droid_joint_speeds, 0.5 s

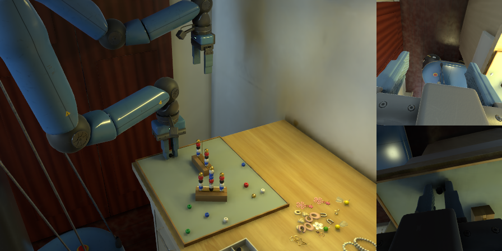R joints -26 4 91 0 -94 -66, 423 -46 25, 0 0 -100, 100 5 0, 20. L joints -1 38 70 0 -108 1, 645 204 196, 0 0 -100, 0 -100 0, 94. Torso joints 704. Base. Camera 141 -957 695, 30 80 -51, 93 -37 -3

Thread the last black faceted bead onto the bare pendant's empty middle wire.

[0.00, 0.00, -0.02, 0.00, 0.02, 0.00, 0.90, 0.00, 0.00, 0.00, 0.00, 0.00, 0.00, 0.00, 0.000, 0.000, 0.000, 0.000]
